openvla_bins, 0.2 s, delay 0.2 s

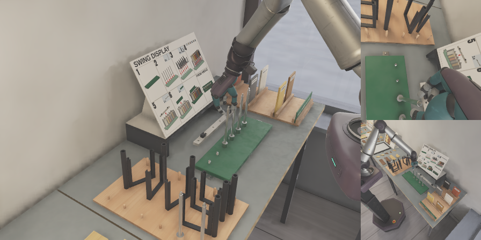R 170 -39 1201, 29 76 58, -92 39 -5, 12, tips 15 27 124, 15 66 126, 6 43 74, -10 40 66, -21 39 60. Base. Camera 773, 1 -85 -53

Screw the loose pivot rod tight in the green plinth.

128 128 128 129 89 103 10 127 130 128 129 125 128 128 128 128 128 128 128 128 128 128 128 128 128
